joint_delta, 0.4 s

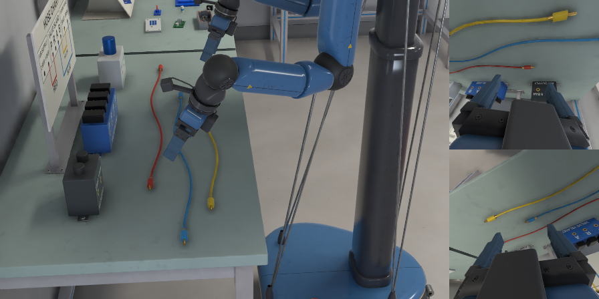R joints -4 -22 132 2 -87 -163, 377 -188 132, 39 6 -92, 20 97 15, 94. L joints 29 -4 114 24 -93 134, 461 327 133, 44 -22 -87, 38 92 -4, 94. Torso joints 801. Base. Camera 404 1661 914, -3 -86 -52, -100 5 -2

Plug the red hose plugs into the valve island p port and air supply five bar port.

R495530466450488712500 L461519481435485475500 B500500500
